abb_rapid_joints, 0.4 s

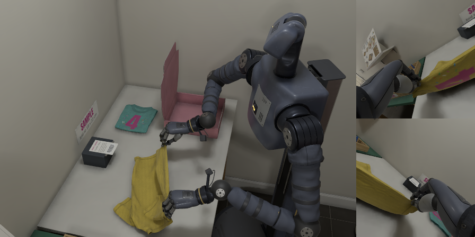R joints 18 48 -64 129 -31 -78 85, 458 -183 119, 50 -7 -86, 85 -12 51, 0, tips 14 42 124, 22 53 126, 2 50 125, -13 47 122, -28 49 109. L joints -5 28 -22 122 -9 -45 36, 507 172 119, 50 -7 -86, -86 12 -50, 0, tips 16 -43 124, 23 -53 127, 6 -50 126, -13 -47 121, -27 -49 109. Torso joints 728. Base. Camera 639 1026 1264, -15 -76 -63, -98 19 0
T_ROB_R: MoveAbsJ [17.7,48.1,-64.2,129.0,-31.2,-78.4,84.7], vmax, fine, tool0;
T_ROB_R: g_MoveTo 0.0;
T_ROB_R: Set_thumb [14.4,42.5,124.2];
T_ROB_R: Set_index [22.1,53.4,126.5];
T_ROB_R: Set_middle [1.7,49.7,124.8];
T_ROB_R: Set_ring [-12.7,46.8,121.9];
T_ROB_R: Set_little [-27.7,48.7,109.3];
T_ROB_L: MoveAbsJ [-4.9,27.9,-21.9,122.4,-9.3,-45.1,35.7], vmax, fine, tool0;
T_ROB_L: g_MoveTo 0.0;
T_ROB_L: Set_thumb [16.1,-42.9,124.5];
T_ROB_L: Set_index [22.9,-53.3,126.6];
T_ROB_L: Set_middle [5.9,-50.0,126.0];
T_ROB_L: Set_ring [-12.8,-47.4,121.5];
T_ROB_L: Set_little [-27.3,-48.7,109.5];
Set_torso [727.9];
Set_base [0.0,0.0,0.0];

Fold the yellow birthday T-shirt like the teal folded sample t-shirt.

T_ROB_R: MoveAbsJ [11.2,47.4,-69.1,127.4,-41.8,-79.2,90.4], vmax, fine, tool0;
T_ROB_R: g_MoveTo 0.1;
T_ROB_R: Set_thumb [20.8,82.7,99.6];
T_ROB_R: Set_index [18.2,27.0,113.2];
T_ROB_R: Set_middle [4.7,39.2,118.9];
T_ROB_R: Set_ring [-12.7,47.6,121.2];
T_ROB_R: Set_little [-28.0,48.8,109.2];
T_ROB_L: MoveAbsJ [-16.1,26.2,-19.3,122.6,-17.4,-36.5,38.4], vmax, fine, tool0;
T_ROB_L: Set_thumb [21.1,-83.0,100.1];
T_ROB_L: Set_index [17.9,-26.0,113.6];
T_ROB_L: Set_middle [5.0,-37.4,118.8];
T_ROB_L: Set_ring [-12.7,-48.1,121.9];
T_ROB_L: Set_little [-27.0,-49.4,109.4];
Set_base [-0.2,0.0,0.0];
